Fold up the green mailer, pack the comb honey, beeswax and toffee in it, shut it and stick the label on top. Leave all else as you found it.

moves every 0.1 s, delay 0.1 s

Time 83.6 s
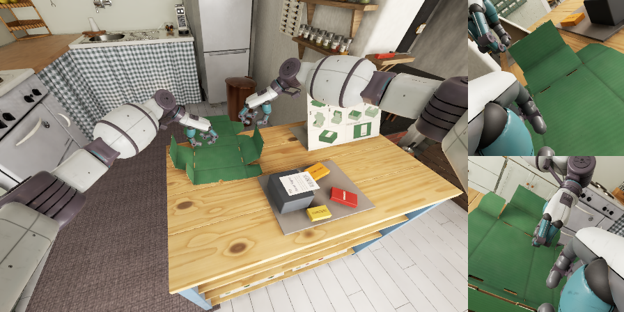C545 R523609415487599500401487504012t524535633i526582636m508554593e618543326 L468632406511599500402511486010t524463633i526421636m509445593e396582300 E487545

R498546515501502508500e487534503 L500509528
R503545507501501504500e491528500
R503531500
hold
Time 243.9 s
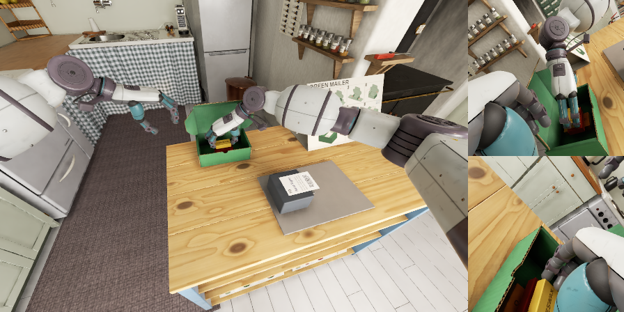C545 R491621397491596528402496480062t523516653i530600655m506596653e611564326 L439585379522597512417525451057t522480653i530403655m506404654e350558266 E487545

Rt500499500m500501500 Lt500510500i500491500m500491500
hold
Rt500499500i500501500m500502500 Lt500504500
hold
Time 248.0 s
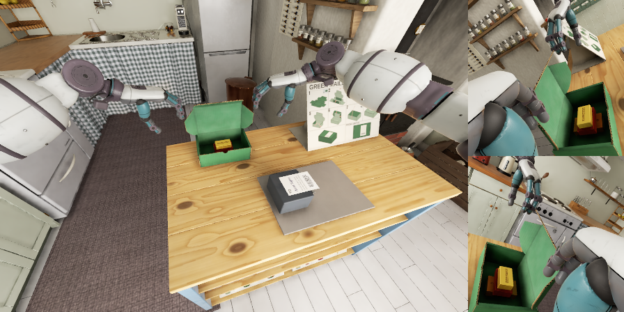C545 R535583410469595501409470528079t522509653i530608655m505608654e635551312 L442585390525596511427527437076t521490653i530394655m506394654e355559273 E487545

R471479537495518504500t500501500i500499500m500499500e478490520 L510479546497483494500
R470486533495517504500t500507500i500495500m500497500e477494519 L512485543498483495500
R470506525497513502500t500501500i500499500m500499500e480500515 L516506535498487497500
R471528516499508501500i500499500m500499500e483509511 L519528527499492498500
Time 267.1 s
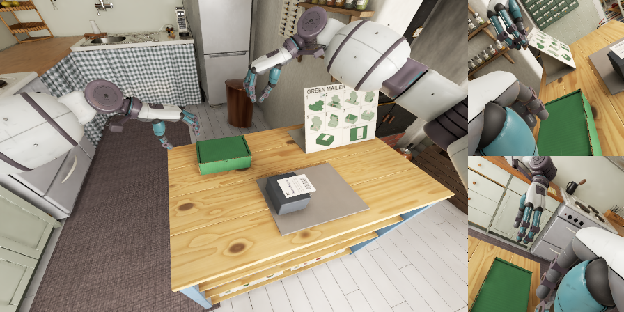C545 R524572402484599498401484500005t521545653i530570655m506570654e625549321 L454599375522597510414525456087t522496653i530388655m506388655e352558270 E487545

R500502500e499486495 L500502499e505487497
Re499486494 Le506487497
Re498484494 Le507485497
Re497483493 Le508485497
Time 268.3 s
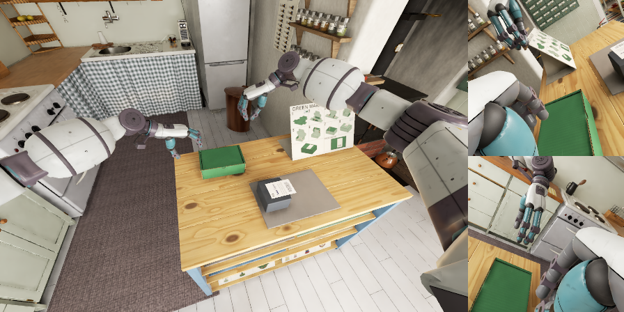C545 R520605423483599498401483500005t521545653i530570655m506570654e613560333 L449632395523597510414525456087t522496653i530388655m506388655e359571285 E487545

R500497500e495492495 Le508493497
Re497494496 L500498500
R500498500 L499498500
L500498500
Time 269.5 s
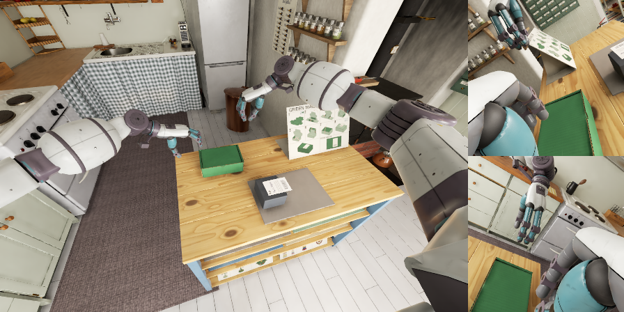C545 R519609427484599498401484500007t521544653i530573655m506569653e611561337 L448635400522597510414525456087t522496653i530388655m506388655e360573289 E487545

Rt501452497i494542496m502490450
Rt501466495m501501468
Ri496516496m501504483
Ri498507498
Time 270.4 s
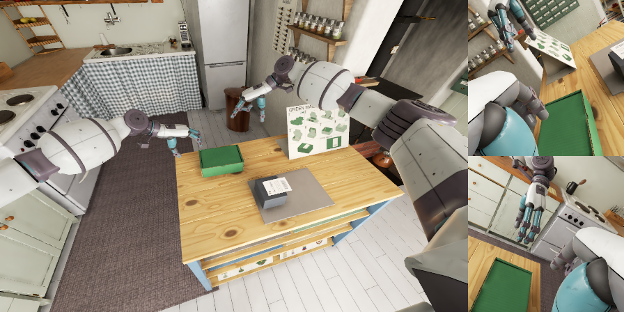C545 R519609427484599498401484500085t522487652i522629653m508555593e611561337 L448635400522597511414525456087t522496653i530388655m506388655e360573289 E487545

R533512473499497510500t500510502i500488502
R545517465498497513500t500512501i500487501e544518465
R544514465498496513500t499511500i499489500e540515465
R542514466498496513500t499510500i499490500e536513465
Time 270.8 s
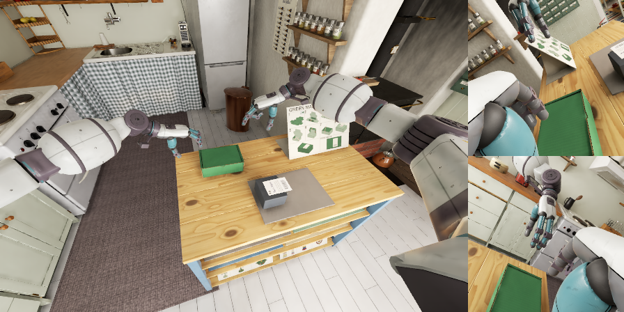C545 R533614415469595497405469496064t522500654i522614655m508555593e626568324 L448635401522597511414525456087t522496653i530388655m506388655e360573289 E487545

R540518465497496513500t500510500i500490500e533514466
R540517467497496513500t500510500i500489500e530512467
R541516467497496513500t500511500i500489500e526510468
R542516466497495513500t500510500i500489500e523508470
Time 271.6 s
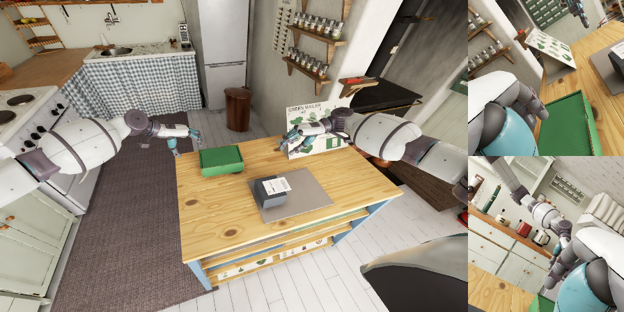C545 R565627385438577487424436489026t521524653i522587655m508554593e647575297 L448635401522597511414525456087t522496653i530388655m506388655e360573289 E487545

R536523467498496512500t500510500i501495500
R527533472498496510500t500501499i500496499e501521485
R515543479498497507500t501505498i502489498m500500497e491538489
R501550487t500502500i500498500m500499500e482548492
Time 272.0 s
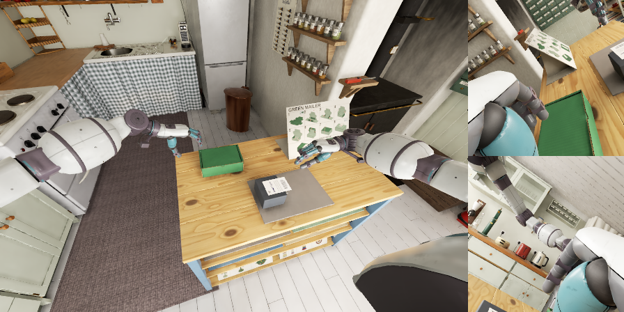C545 R576640374428567483434426487016t521531653i523580654m509554592e648583291 L448636401522597510414525456087t522496653i530388655m506388655e360573289 E487545

R493548494m500500501e478547494
R492532497500499500500t500502501i499504501e483531498
Rt500504499i500496499m500500499
Rt500501500i500501500m500501500
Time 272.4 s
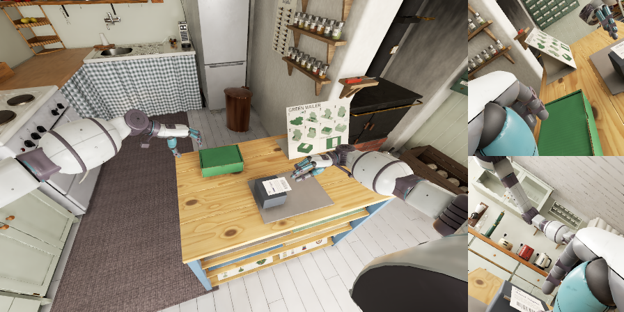C545 R574653372427566482435425487012t522535653i523580654m509554593e642596289 L448636401522597510414525456087t522496653i530388655m506388655e360573289 E487545

Rm500501500
Rm500500501
R500501500
R499500501
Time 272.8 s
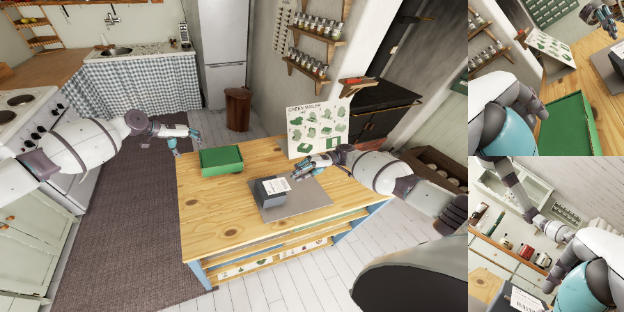C545 R574653372428566482435425486013t522534653i523581655m509555593e642596289 L448636401522597511414525456087t522496653i530388655m506388655e360573289 E487545

R499501501
hold
hold
hold
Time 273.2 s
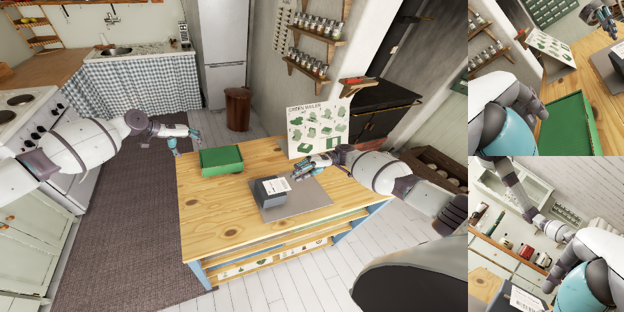C545 R573654372428566482435425486013t522534653i523581655m509554593e642596289 L448636401522597511414525456087t522496653i530388655m506388655e360573289 E487545

R491512497e493515496
R481523494e486528493
R477521493e486528491
R481507496e493515494
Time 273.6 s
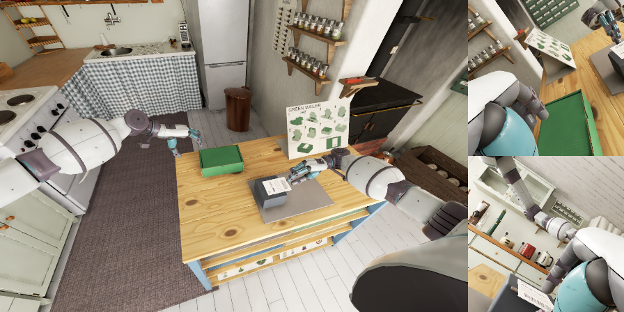C545 R567660370428566481435425487013t522534653i523581655m509554593e638605287 L448636400522597510414525456087t522496653i530388655m506388655e360573289 E487545

R489500498
hold
hold
hold
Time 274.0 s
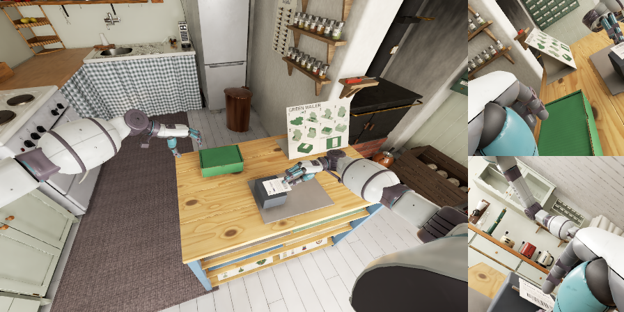C545 R565660369428567482435425486013t522534653i523581655m509554593e637606286 L448635400522597511414525456087t522496653i530388655m506388655e360573289 E487545

hold
hold
R500500499
hold
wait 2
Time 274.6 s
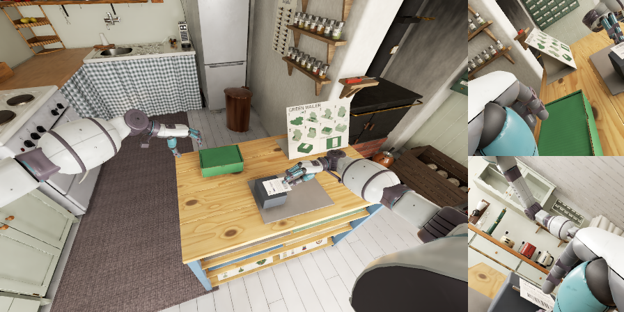C545 R565660369428566482435425486013t522534653i523581655m509554593e637606286 L448635400522597511414525456087t522496653i530388655m506388655e360573289 E487545

Rt500504500i500498500
Rt500506500i500496500
hold
Rt499505500i500496500
Rt500504500i501496500
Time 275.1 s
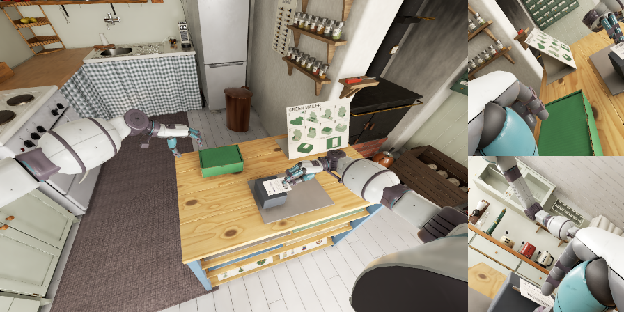C545 R565660369428566482435425486005t522540653i523577655m509554593e637606286 L448635400522597511414525456087t522496653i530388655m506388655e360573289 E487545

Rt500504500
Rt500504500i500496500
Rt500504500i500496500
Rt500505500i500496500
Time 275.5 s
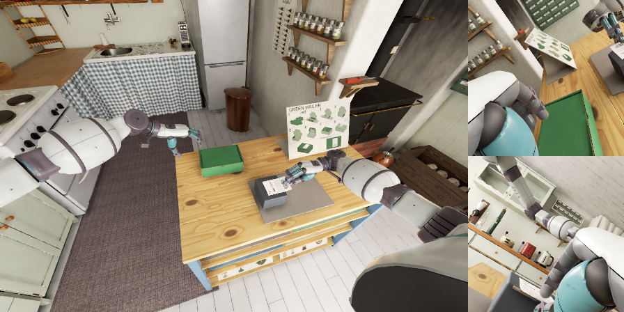C545 R565660369428566482435425486000t522545653i524573655m509554593e637606286 L448635400522597511414525456087t522496653i530388655m506388655e360573289 E487545

Rt500505500i501496500
Rt500505500i501496500
Rt500505498i501495498m500500499
Rt502517493i503483493m500500497
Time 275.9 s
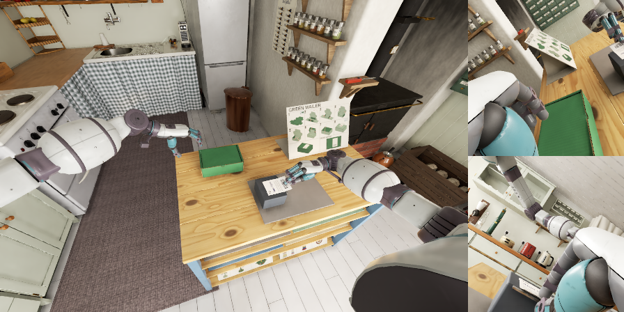C545 R565660369428566482435425486000t522549654i525570655m509554593e637606286 L448635400522597511414525456087t522496653i530388655m506388655e360573289 E487545

Rt503527487i505472487m500499496
R499493500t504529486i506469485m500500496
R497482499m500500496
R495473499t503526488m500500496
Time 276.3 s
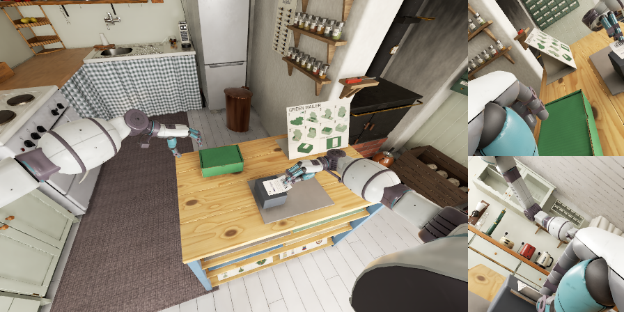C545 R563657369427566481435425487000t522554651i525568654m509554588e639605285 L448636400522597510414525456087t522496653i530388655m506388655e360573289 E487545

R493469498t503525488m500500496
R491469497t504524489m500500496e507496493
R491469498e505498493
R493469498m500500496e506494495
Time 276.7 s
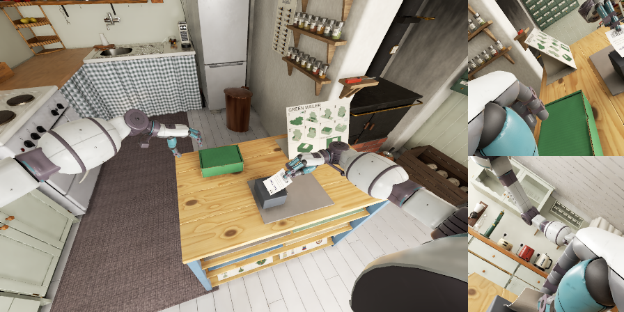C545 R560644368428567482434426486000t521554651i525568654m509554583e642602283 L448635400522597510414525456087t522496653i530388655m506388655e360573289 E487545

R497468500e509488498
R500469500e509487499
R501470500i506470485m500501498e508490498
R500474500e504496497
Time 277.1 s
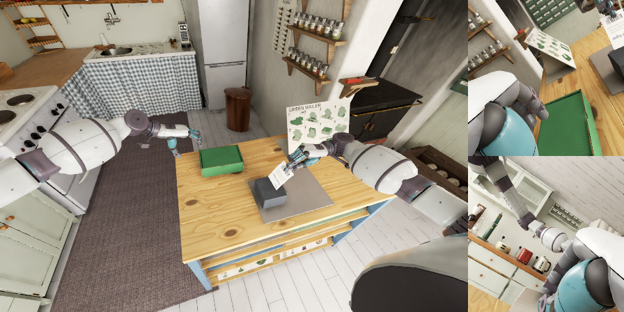C545 R559631368428567482435426486000t521554651i525568654m509555580e646597282 L448635400522597511414525456087t522496653i530388655m506388655e360573289 E487545

hold
R499498500
hold
hold
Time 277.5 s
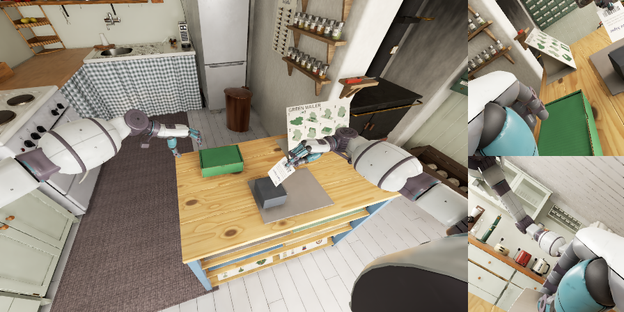C545 R559628368428567482435425486000t521554651i525568654m509555579e646597282 L448635401522597511414525456087t522496653i530388655m506388655e360573289 E487545

R489500506500508500500e497512490 L506500515499505503500t500496500i500503500m500503500
R478500511500516500500e498517482 L513501531498509506500t500492500i500507500m500507500
R473501514500520501500e501513480 L518502539497511507500t500489500i500509500m500510500
R473500516500520501500e507501484 L518503539497510507500t500489500i500511500m500511500
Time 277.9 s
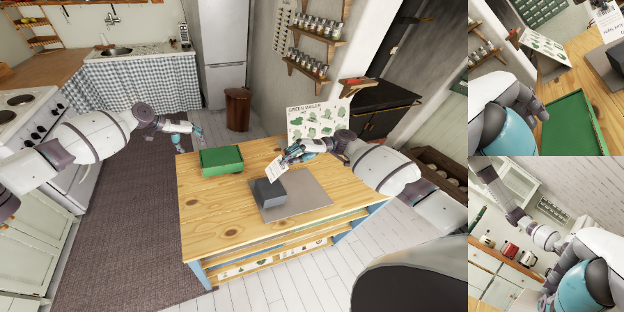C545 R553627372426567492433426496000t521554651i525568654m509555579e645601279 L452636409519598507409520463077t522491653i530393655m506393655e367573297 E487545

R472498515500520500500e507498486 L517501539498510508500t500489500i500511500m500511500
R471498513501521500500e505502485 L515501535498510508500t500490500i500511500m500511500
R471498513501521500500e502506485 L510499522t500491500i500511500m500511500
R471500513501521500500e500507489 L504501507500502502500t500491500i500511500m500511500
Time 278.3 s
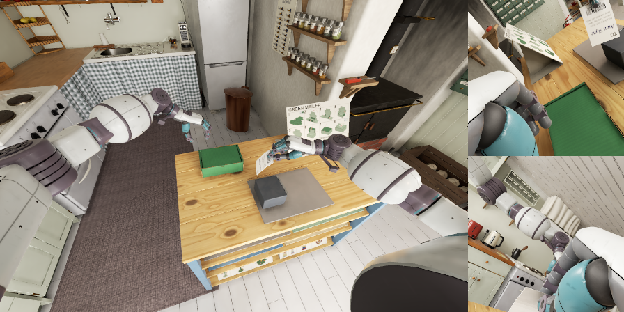C545 R540628380427567515435426518000t521554651i525568654m509555579e646602272 L458637424510599501403510477048t522476653i530408655m506408655e393570316 E487545

R470498513501521501500e499506492 Lt500491500i500511500m500511500
R469498513501521500500 Lt500491500i500511500m500511500
R469499514501521500500 Lt500490500i500511500m500511500
R470499515501521500500 Lt499490500i500508500
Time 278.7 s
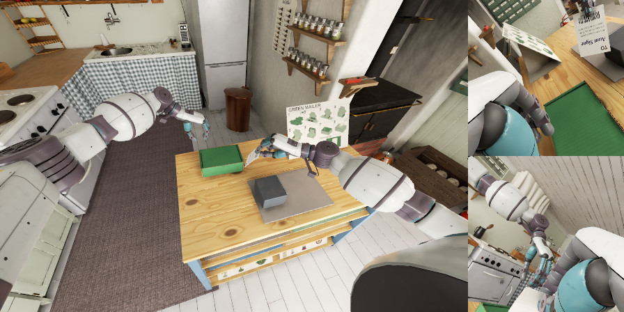C545 R528627388435567535443426535000t521554651i525568654m509555579e646603272 L458637424509600502403510477023t522465653i530422655m506422655e393569317 E487545

R472499514501519500500 Lt499490500i500506500m500506500
R474498513502518500500 Lt500498499i500504499m500503499
R473498512502518501500e496480533 Lt501489496i500511496m500507497
R471498513501519500500e488490534 Lt500499500i500502500m500502500
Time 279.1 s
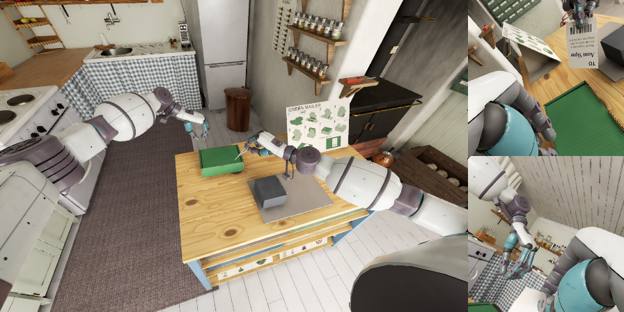C545 R517626395446566552455425548000t521554651i525568654m509555579e646595283 L458637424509600502403509477006t522457652i530431654m506429654e393569317 E487545

R470500514500520499500e479503534 Lt500499501
R469500515500520499500t505523489m500501499e471514531
R469501515500520499500e463525527 Lt501496499i500503499m500502499
R468499515500521499500e456531525 Lt500499500i500499500m500500499
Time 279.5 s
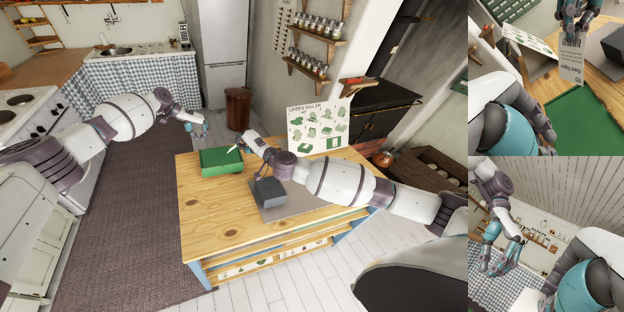C545 R505626402462566565470425559000t522554651i525568654m509556578e635600296 L458637424509600502403509477004t522455653i530431654m506430655e393569316 E487545

R467502517500521499500e447537523 Li500499500m500499500
R466504521501520499500e438544519
R470512528501517499500e440539515
R477522536500511499500e449528513
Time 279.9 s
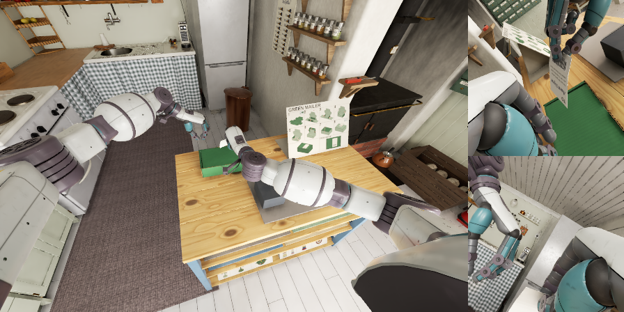C545 R493629411481567572486425565000t522554651i525568654m509556578e612616305 L458637424509600502403509477005t522455653i530430654m506429654e393569317 E487545

R486519532500506499500e466514510
R494511515e484506505
R499502502501501500500e496502501
hold
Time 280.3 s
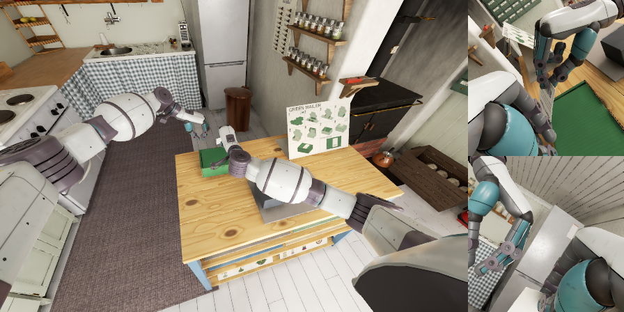C545 R490634420485567573490426566000t522554651i525568654m509556578e603620307 L458637424509600502403509477005t522455653i530430654m506429654e393569316 E487545

hold
hold
L499501501
R499501501 L498501501
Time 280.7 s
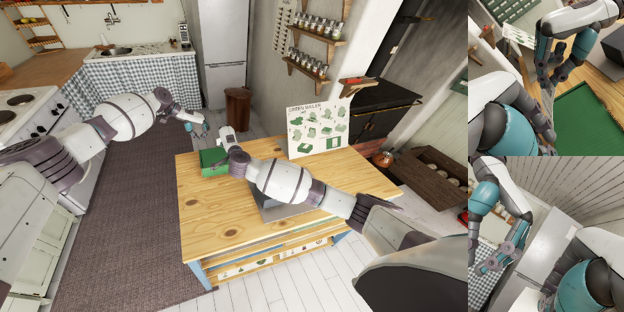C545 R490634420485566573490425566000t522554651i525568654m509556578e604620307 L458637424509600502403509477005t522455653i530430654m506429654e393569316 E487545

L498501501
hold
R500500500t505523490i506469484
hold
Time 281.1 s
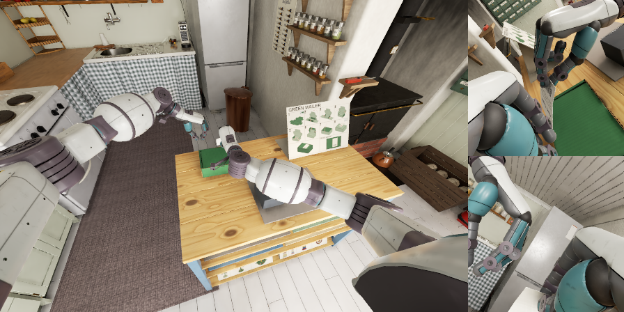C545 R490634420485566573490425566000t522554651i525568654m509556578e603620307 L457637424509600502403510477005t522455653i530430654m506429654e393569316 E487545

hold
R499505500
R498514498
R497520497 L509506501
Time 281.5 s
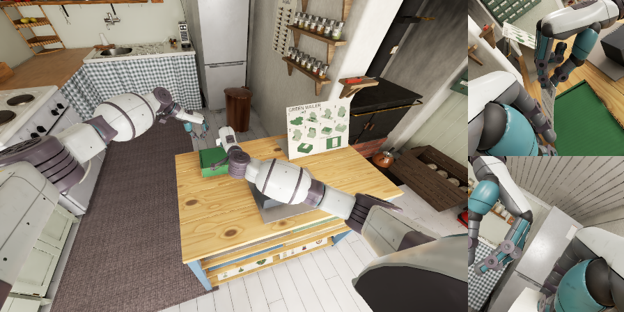C545 R489636420485566573489425566000t522554651i525567654m509556578e603621307 L457637424509600502403509477005t522455653i530430654m506429654e393569316 E487545

R497521497 L523515503
R500521493 L534522505500499500500
R505521488 L536523506
R507521484t506525489i506470484 L535524506e527509509
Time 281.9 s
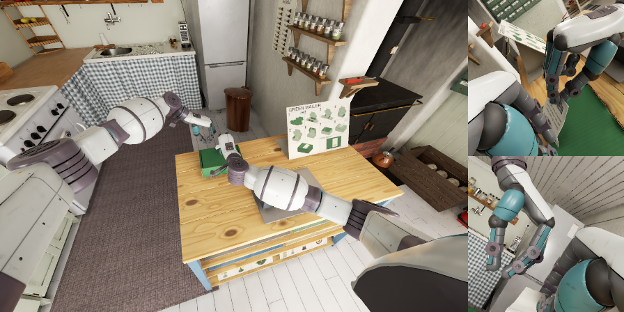C545 R489645416485566573490425566000t522553652i525567654m509556578e602624303 L469645425509600501403510476005t521455653i530430654m506429654e402574319 E487545

R506521484t505520492i504475488 L534525505
R505522486i505475488 L532527505
R504525488t506521491i505474487 L531530504
R503519492t505522491 L523528503
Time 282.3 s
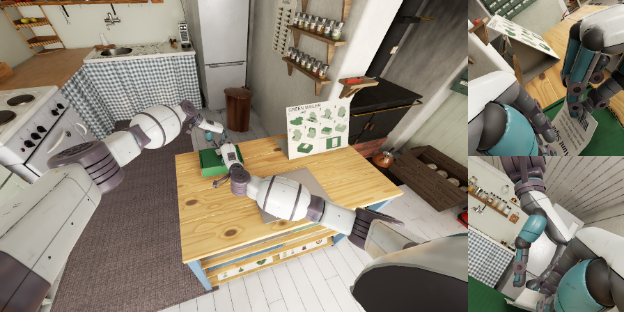C545 R492655411485566573490425566000t522552652i525566654m509556578e604627298 L483657427510600501403510476005t522455653i530430654m506429654e416579323 E487545

R501509497t506523490 L511523502
R500501500t506524490i506473486 L501516500
Rt506525489i506471485
hold
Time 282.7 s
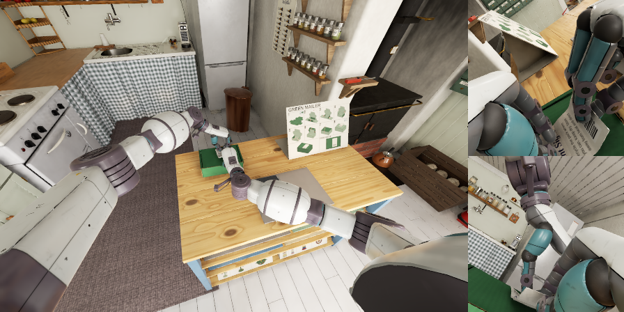C545 R492657410485566573490425565000t522552652i525566654m509556578e604628298 L486661429509600502403510476004t521453652i530430654m506429654e421582324 E487545

Lm500501500
Rt506524489i506473486
Rt503512496i503486495 Lt501498499i500503499
Rt500499500i500499500 L499510500500499500500t501495499i500504499m500502499
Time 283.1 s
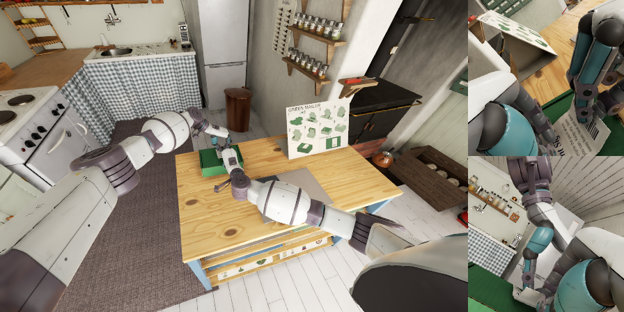C545 R492658410485566573490425566000t522552652i525567654m509556578e604628297 L486661428509600502403509476003t521453652i530430654m506429654e420582324 E487545

Ri500501500
R499498502t500499500 Lt501494499i500503499m500502499
Ri500501500
Rt501499500i500501500 L502509501t501497499
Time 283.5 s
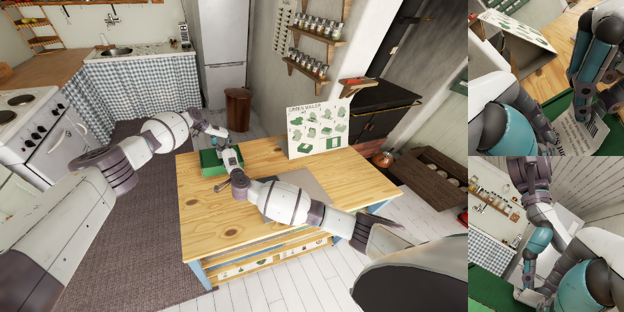C545 R492657410485566573489425566000t521551652i525568654m509556578e604628297 L485661428508600502404509475000t521450651i530434653m506431653e420582323 E487545

Rt501493500i499506500m500500502 Lt501498500i500501500
Rt501487500i498510500m500499506 Lt500499500
Rt501485501m500498509 Li500499500m500500501
Rt501487501i499504501m500499505 Lt501500500
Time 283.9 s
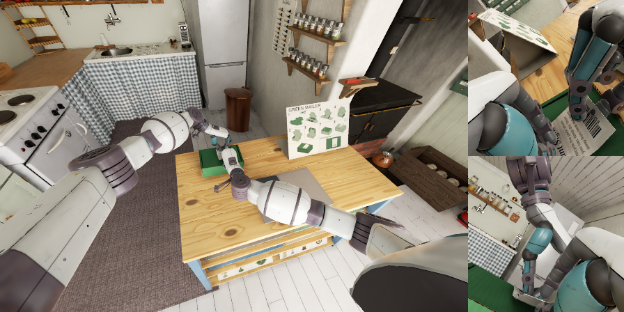C545 R492657410485566573489425566006t521540652i524577654m509555584e604628297 L485661428508600502404509475000t522450652i530434653m506431653e420582323 E487545

Rt501491501i500501501m500498505 Lt500501500
Rm500499505 Lt500501501i500499501m500499501
R502498493t501498501
R505497481 Lt500500501m500499500
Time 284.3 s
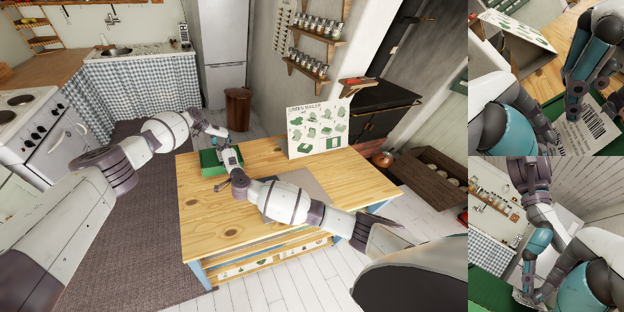C545 R492657409485566573490425565013t522533653i524578655m509553590e604628297 L486661428509600502404509475000t523450652i530432654m506432654e420582323 E487545

R507496471t500501500m500501502 Lm500499500
R508497466m500501502 Lt496503501
R506497474t499502500 Li500501499
R503500490t499503500 Lt496506501i500500499
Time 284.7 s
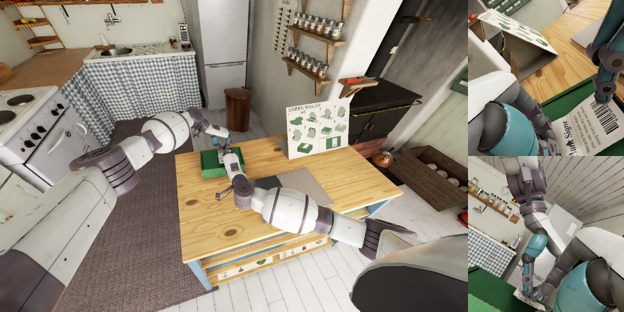C545 R494655397485566573490425565012t522534653i524578655m509554592e610628291 L486661428509600502404509475000t525447651i530430655m506431654e420582324 E487545

Rt499504500
Lt496509502i500499500m500499500
Lt495510503
Lt494512504m500499501
